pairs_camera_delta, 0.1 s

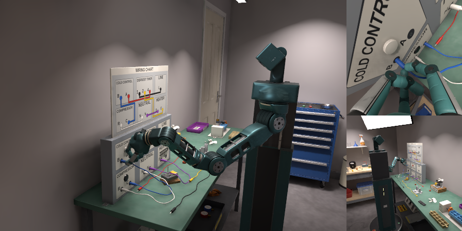R -205 203 1204, -56 72 41, 71 67 -20, 16, tips 0 29 106, 8 5 147, -8 5 147. Base. Camera 1504, 3 -98 -21

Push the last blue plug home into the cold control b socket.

position x=-5 y=+0 z=+5 rotation rx=+0.2 ry=+0.2 rz=+0.6 grip=+5 thumb thumb_x=+0 thumb_y=+0 thumb_z=+0 index index_x=-20 index_y=-11 index_z=-16 middle middle_x=+20 middle_y=-12 middle_z=-16 | base forward=+0 left=+0 turn_left=+0.0
